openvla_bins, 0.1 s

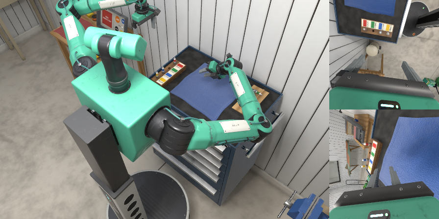R 219 -204 1552, -59 6 80, 74 43 51, 31. L -101 -412 1461, 6 61 79, -68 60 -42, 110. Base. Camera 2175, -7 -61 -79

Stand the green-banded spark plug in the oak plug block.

143 132 125 111 135 146 72 128 128 128 128 128 128 255 128 128 128
